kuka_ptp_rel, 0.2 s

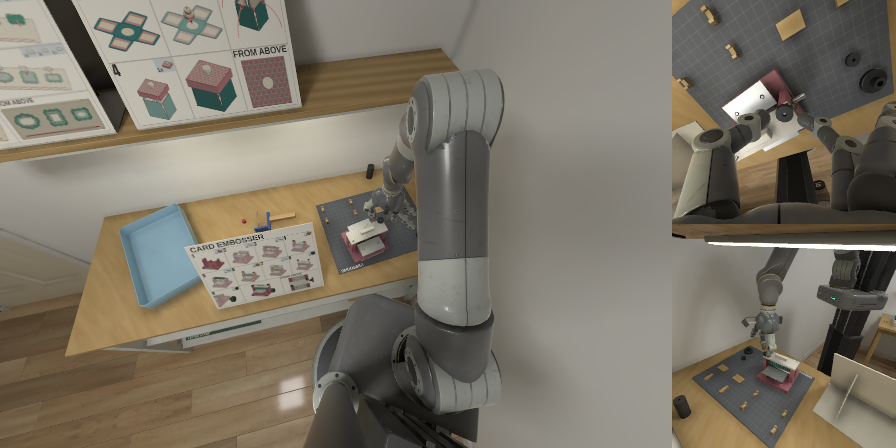R joints -28 43 -9 111 8 30 82, 532 180 156, 1 1 -100, 14 -99 -1, 37, tips 0 -31 176, 30 125 157, 0 29 178, -30 124 157. Torso joints 927. Base. Head 20 61. Camera 2 180 979, 46 17 -87, 35 -94 0

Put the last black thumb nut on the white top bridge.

PTP_REL {A1 -0.36, A2 -1.25, A3 -0.42, A4 0.35, A5 -0.50, A6 1.09, A7 -0.08}
GRIP(36.8)
